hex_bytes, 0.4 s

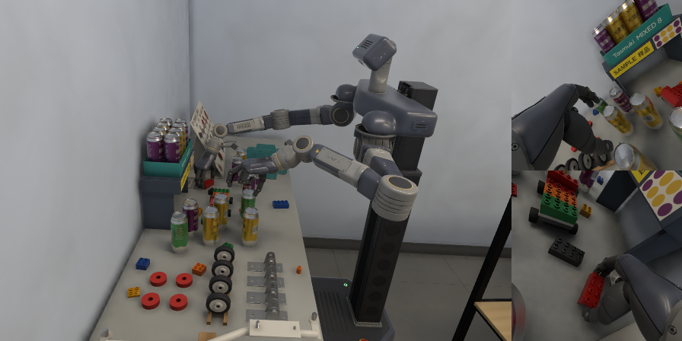R -174 731 1434, 1 100 1, -51 1 -86, 62, tips 15 9 124, 24 86 125, 7 86 125, -10 41 66, -21 39 59. L -7 533 1026, -37 93 0, 93 37 0, 73, tips 15 -3 125, 24 -91 125, 6 -91 125, -10 -40 66, -21 -39 60. Base. Camera 1568, 3 42 91, 100 -6 0

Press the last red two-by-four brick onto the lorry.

8008008008008008008CC8249E178F7EF7137E77F17247D08007FF7D580980E7D58008008008008008003D1800800800800800800800800800800800800800800800800800800
